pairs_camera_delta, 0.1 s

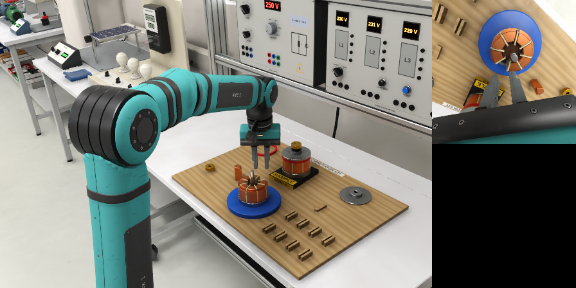R 130 58 1293, 7 88 47, -99 1 14, 20. Camera 796, -9 -88 -47

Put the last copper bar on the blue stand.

position x=-30 y=-19 z=+61 rotation rx=-0.5 ry=-5.3 rz=-3.4 grip=+12
